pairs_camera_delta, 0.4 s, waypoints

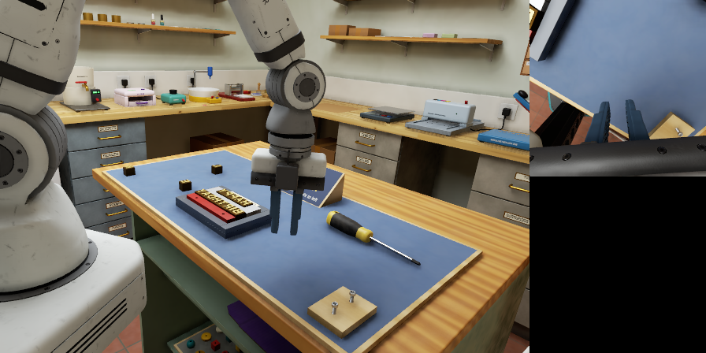R 32 80 604, -5 95 31, 99 9 -11, 20. Base. Camera 360, 5 -94 -33

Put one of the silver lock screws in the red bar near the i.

position x=+67 y=+36 z=-66 rotation rx=-0.7 ry=+30.6 rz=+10.3 | base forward=+0 left=+0 turn_left=+0.0
